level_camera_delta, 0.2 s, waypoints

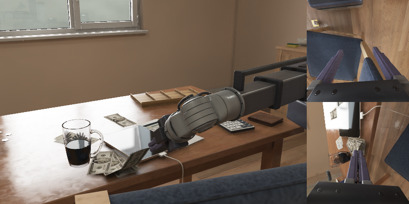R -2 366 774, -39 62 68, 31 79 -53, 1. L 362 457 503, 0 100 0, 50 0 -86, 80. Camera 1233, 0 30 95, 100 1 0

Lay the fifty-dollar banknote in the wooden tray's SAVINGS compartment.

R509496498502497502499 L500500500
